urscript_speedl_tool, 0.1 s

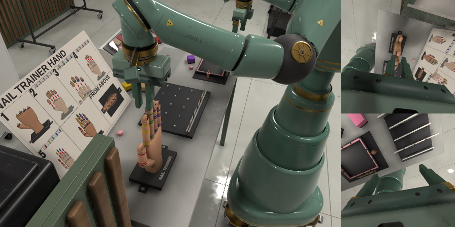R 311 586 1208, 0 100 0, 49 0 87, 110. L -56 413 499, 0 100 0, -94 0 33, 16. Base. Camera 693, 1 67 75, 100 -1 0

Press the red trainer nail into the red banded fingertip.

speedl(in_tool([0.000, 0.000, 0.000, 0.00, 0.00, 0.00]), a=5) # right
rq_move(0) # right
speedl(in_tool([-0.084, -0.014, -0.038, 0.00, 0.00, 0.00]), a=5) # left
rq_move(219) # left
set_base([0.000, 0.000, 0.00])
